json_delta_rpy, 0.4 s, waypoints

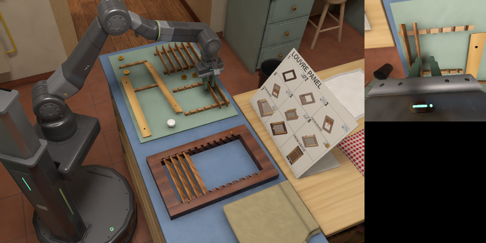R 375 -574 973, 2 -4 -100, -60 80 -5, 22. Base. Camera -695 -747 2001, 62 17 -76, 27 -96 0

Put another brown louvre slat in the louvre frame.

{"arm": {"position": {"x": 40.9, "y": -1.7, "z": -12.1}, "rotation": {"roll": 2.6, "pitch": 1.7, "yaw": -0.2}}}
